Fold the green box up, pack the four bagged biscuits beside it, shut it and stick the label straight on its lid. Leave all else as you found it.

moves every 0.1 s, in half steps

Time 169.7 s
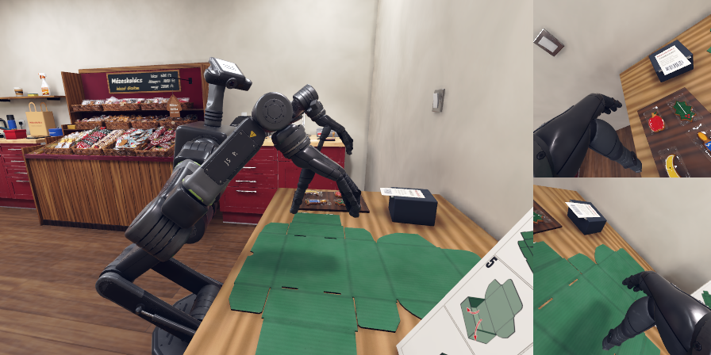C515 R528550387500600500600500498096t515488623i521606624m504606625r487607622l472604602e448553373 L559540505500600500400500502096t515512623i521394624m504394625r487393622l472396602e525507583

R499496502 L499498502
R496492502 L496492502
R496482502e502492501 L496482502e502504494
R496468502499500497500e501478503 L495466504499500497500e501500491
R496452502e496460502 L496454502e498490489
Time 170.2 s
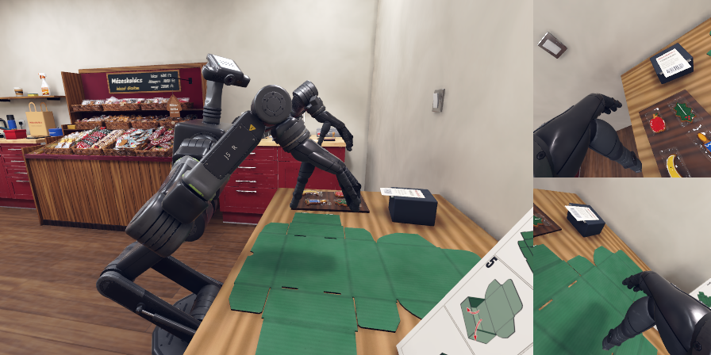C515 R528545387501600500600499498096t515488623i521606624m504606625r487607622l472604602e448551373 L559535505501600500400501502096t515512623i521394624m504394625r487393622l472396602e525507582

R495446504e494448501 L493446503e493480488
R496438502e494436498 L496438502e493474486
R499444502e494440498 L499444502e492472487
R499448502e493446500 L499450502e491470489
R499450502e493448500 L499452502e489468491
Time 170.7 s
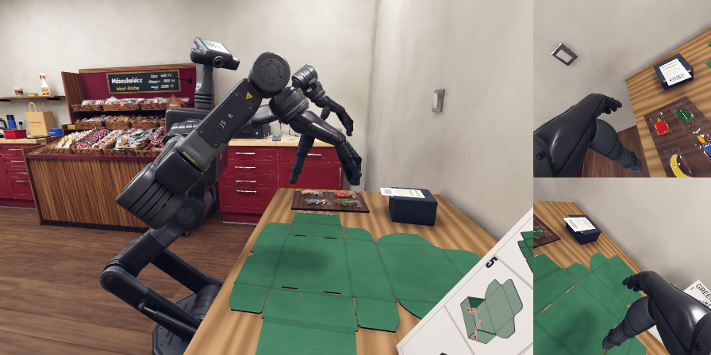C515 R527532387501600500600499498096t515488623i521606624m504606625r487607622l472604602e446537373 L559522505501600500400501502096t515512623i521394624m504394625r487393622l472396602e523500580

R499450502e491446499 L499450502e489466491
R499458502e493452500 L499460502e491470492
R499458502e493454500 L499460502e493472493
R501458503e494456501 L499460502e493472493
R501454503e494450501 L501456503e494470491
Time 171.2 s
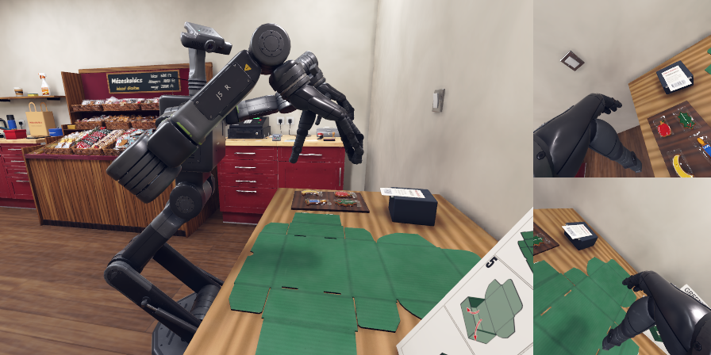C515 R527522387501600500600499498096t515488623i521606624m504606625r487607622l472604602e444524373 L559512504501600500400501502096t515512623i521394624m504394625r487393622l472396602e521493578

R499452504e494448501 L501454503e494468491
R499450502e496446499 L499452504e495468489
R499458502500500500500e497456501 L498460503e495474489
R499460502e499458502 L499460502e496478488
R501460503e501460503 L502462501499500502500e497478486
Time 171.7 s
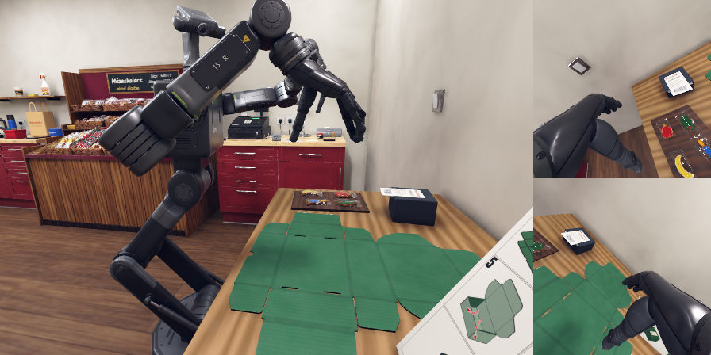C515 R527511387501600500600499498096t515488623i521606624m504606625r487607622l472604602e443511373 L559501504501600500400501502096t515512623i521394624m504394625r487393622l472396602e519486577

R501466503e501468503 L501466503e496484488
R501478503e502482504 L501480503e499498487
R501490503499500502500e505496503 Le503510488
Re506504502
R498498503
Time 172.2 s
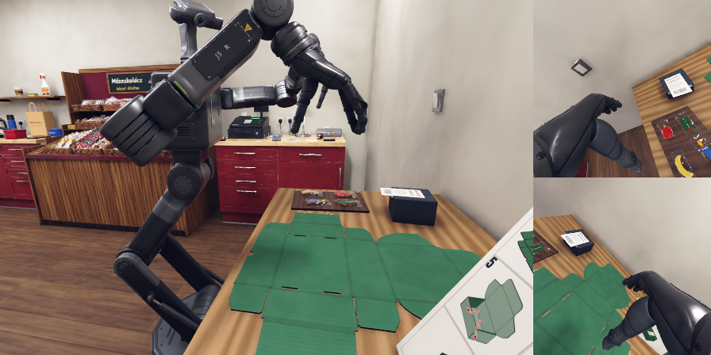C515 R528508387500600500600500498096t515488623i521606624m504606625r487607622l472604602e444507374 L560498504500600500400500502096t515512623i521394624m504394625r487393622l472396602e519486575

L498496503
hold
hold
B499497499
B497491498
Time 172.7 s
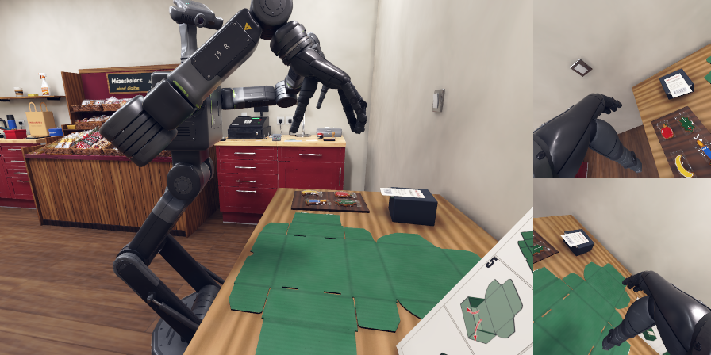C515 R527508386500600500600500498096t515488623i521606624m504606625r487607622l472604602e444507373 L559498504500600499400500502096t515512623i521394624m504394625r487393622l472396602e519486574

B494484496
B491476493
B489469491
B487462490
B485456489
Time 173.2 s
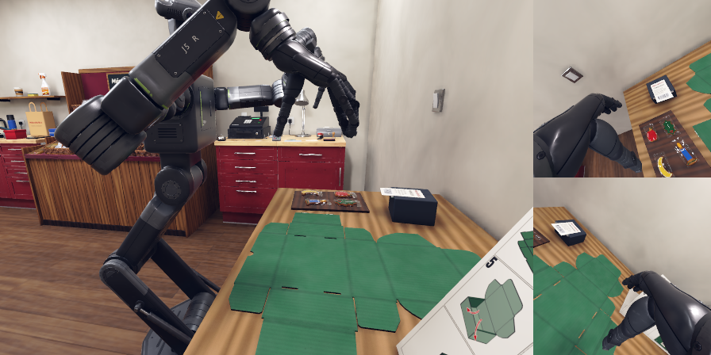C515 R518508368500600500600500495096t515488623i521606624m504606625r487607622l472604602e435508360 L553498485500600500400500505096t515512623i521394624m504394625r487393622l472396602e516486558

B482452487
B481448486
B480445485
B480443484
B479442484
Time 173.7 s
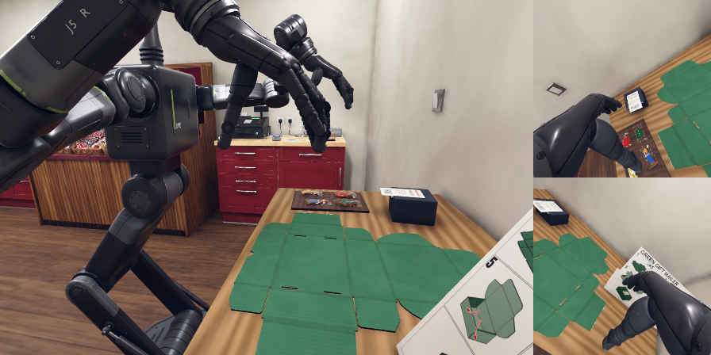C515 R499508335500600500599500490096t515488623i521606624m504606625r487607622l472604602e417507332 L540498450500600500401500510096t515512623i521394624m504394625r487393622l472396602e507486526

B478441484
B479442484
B480444485
L498498506500500500500 B481446485
B482451487
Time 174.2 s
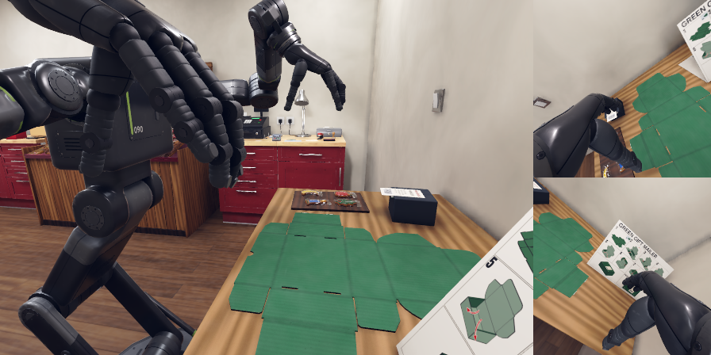C515 R477508302500600500599500484096t515488623i521606624m504606625r487607622l472604602e394507303 L525498414500600500401500516096t515512623i521394624m504394625r487393622l472396602e496486492

B484456488
B486460489
B488467491
B490473492
B493481495
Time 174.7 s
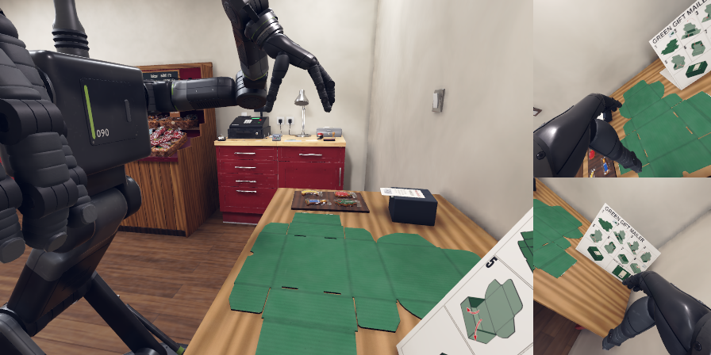C515 R462508282500600500598500481096t515488623i521606624m504606625r487607622l472604602e379507285 L514498393500600500402500519096t515512623i521394624m504394625r487393622l472396602e488486471

B496487497
R504496505500500500500
hold
hold
hold
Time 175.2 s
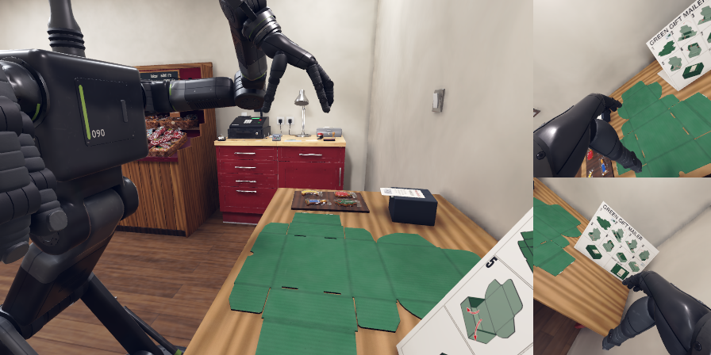C515 R461507281500600500598500480096t515488623i521606624m504606625r487607622l472604602e377507282 L514498391500600500402500519096t515512623i521394624m504394625r487393622l472396602e487486467

hold
hold
Lm500501500
L499498504i498500500m500515500r500508501l500501501
Li496500500m500547485r500538496l502520507
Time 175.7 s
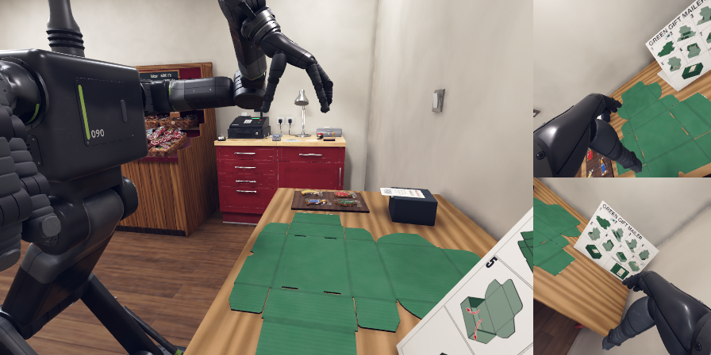C515 R461508280500600500598500480096t515488623i521606624m504606625r487607622l472604602e377507282 L513498391500600500402500519096t515512623i520394624m504403625r488398622l472397603e487486467

Li495500500m501555465r502563471l505552499
Lm502542453r502554450l507563471
Li498500500m502518464r502527451l505542452
Lr501505473
Ll500500484
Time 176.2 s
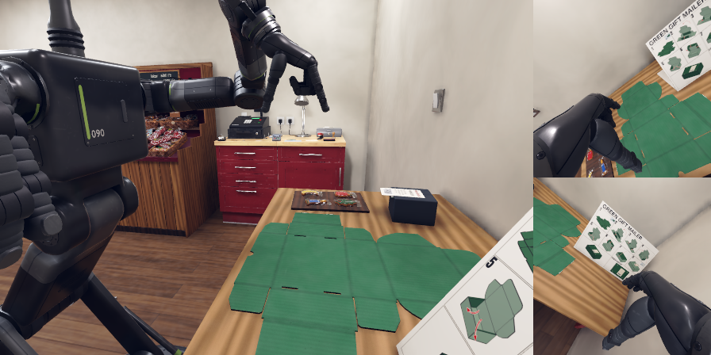C515 R461508280500600500598500480096t515488623i521606624m504606625r487607622l472604602e377507282 L513498391500600500402500519072t515512623i516395624m506456575r490460568l478462563e487486467

Lr501500498l501500498
Rm500499500 Lr500500498l501500498
Ri498500500m500485500r500492501l500499501
Ri496500500m500453485r500462496l502480507
Ri495500500m501445465r502437471l505448498
Rm502458453r502446450l507437471 Ll500499499
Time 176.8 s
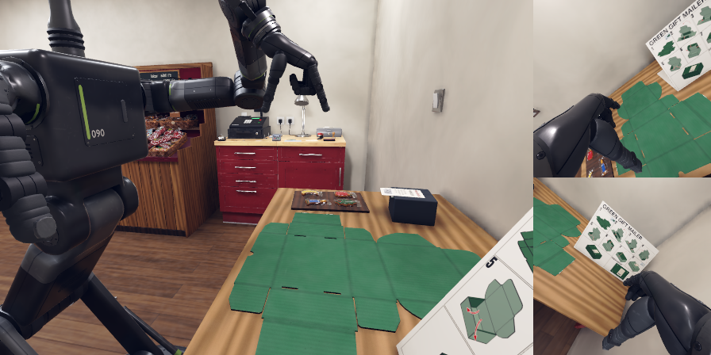C515 R461508280500600500598500480086t515488623i518605624m504573619r487581621l473592607e377507282 L513498391500600500402500519072t515512623i516394624m506457575r490460566l479462561e487486467

Ri498500500m502482464r502473451l505458452
Rr501495472l502486464
Rl500500482
Rr500501497l500501495
R513508516500504500500t500505501i500495501m500500499l501501496 L507512512500496500500t500495501i500505501e501500510
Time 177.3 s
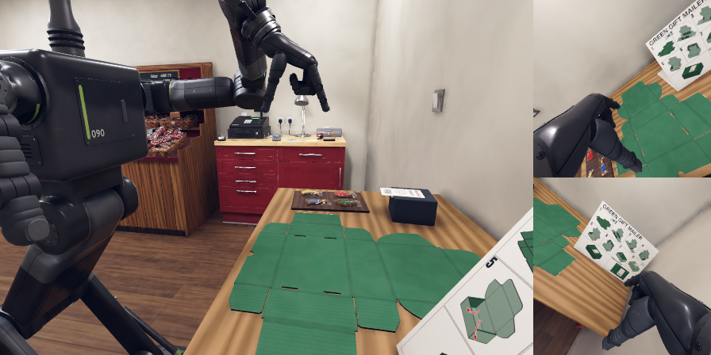C515 R461508280500600500598500480072t515488623i516605624m506544575r490540567l478538561e377507282 L513498391500600500402500519072t515512623i516394624m506457575r490460566l479461560e487486467

R538528537501510503500t500511501i500489501r500500499 L518538527499490502500t500489502i500510502e501498534
R559548556501514503500t500512501i500489501e522480495 L531560540499484504500t500488501i500511501e502498547
R567554561501516503500t500511500i499488496e550512500 L537568546499482504500t500489500i500513496e501508546
R572556565503516502500t500510494i500487487 L537568546499482504500t500490494i500511491e500524536
R572556562503518502500t500512487i501486483 L538568544499482504500t500489488i500512485e499538531
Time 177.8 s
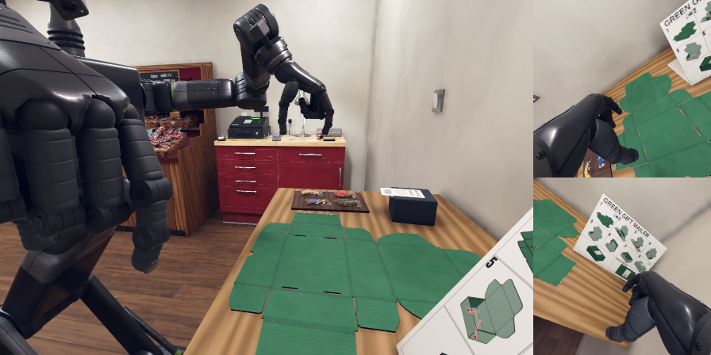C515 R474518292498600502595503470045t515504624i515586621m506544574r490540566l479539560e385508282 L520511399497600500400497508046t515496624i516414621m506457575r490460566l479461560e487487476

R571558564502518504500t500511483i500494490 L538570544499482504500t500489483i500508488e498538528
R570558565501518503500t500504491i500497494 L536572543499482504500t500495491i500504493e497540527
R568556567501518503500t500502497i499500500 L535570545499482504500t500497495e496536528
R568556567501518503500t500504500i501495499m500500499r500500499l500500499 L536568548498482503500t500496499i500503500m500500499r500499499l500500499
R568556564501518503500t500502499i500501500m500500501r500500501l500500501 L536568548499480502500t500500499i500500498r500499500l500501500
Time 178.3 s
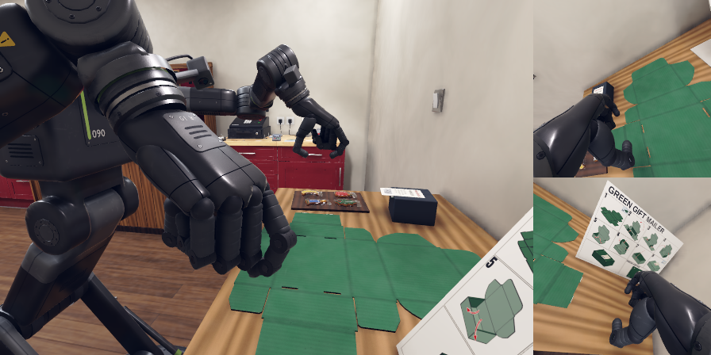C515 R492533307495600504589506455031t516515610i516578609m506544574r490540566l479539559e408521290 L530529409493600498401493492031t516485609i516422610m506457575r490460566l479461560e486497483

R571556564501518503500t500504500i501496498m500500499r500500499l500500499 L535570545501480503500t499499501i500502500l500501500
R569556562501518503500t500499498i500502499m500500501r500500501l500500501 L536570543499482504500t500494499i501507497m500500498r500500498l500500498
R569558562502516504500t500500498i500501499 L536570543499482504500t500500499i500500499m500500501r500501500l501500500
R568558564501516503500 L537570546499482504500t501501497m500500501r500500501
R570558565502518501500 L537570546501480503500
